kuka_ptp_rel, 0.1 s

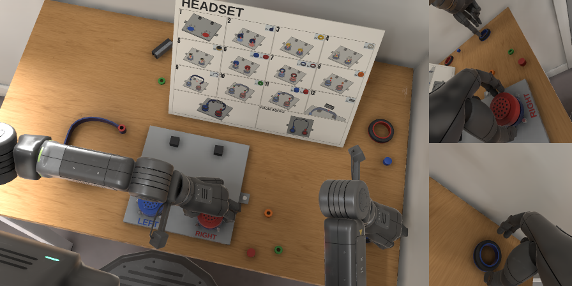R joints 0 35 2 113 -2 -111 89, 334 -467 45, 0 0 -100, 0 -100 0, 68, tips 14 5 124, 23 88 126, 7 89 125, -10 40 66, -21 39 60. L joints 52 14 -87 108 43 -59 13, 285 -128 45, 1 0 -100, -17 99 0, 62, tips 15 -8 124, 24 -85 125, 6 -85 126, -10 -40 60, -22 -41 54. Torso joints 302. Base. Camera 55 -177 1083, 35 7 -93, 21 -98 1

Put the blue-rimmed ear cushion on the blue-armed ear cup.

R: GRIP(68.6)
L: PTP_REL {A1 -3.40, A2 -1.73, A3 0.70, A4 1.16, A5 -8.78, A6 -6.66, A7 10.07}
L: GRIP(62.7)
L: SET_ring({ring_x 0.0, ring_y -0.1, ring_z 2.4})
